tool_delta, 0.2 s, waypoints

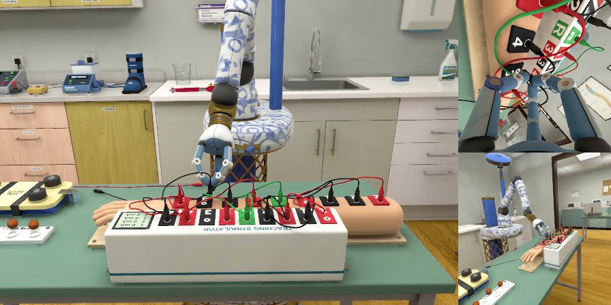R -49 349 764, -13 66 -74, -12 -76 -64, 7, tips 0 -19 147, 7 0 141, -9 1 142. Base. Camera 1297, -1 34 94, 100 2 0

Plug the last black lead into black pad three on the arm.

R490502503500500500493t500500500i489499494m512498494 B500500500
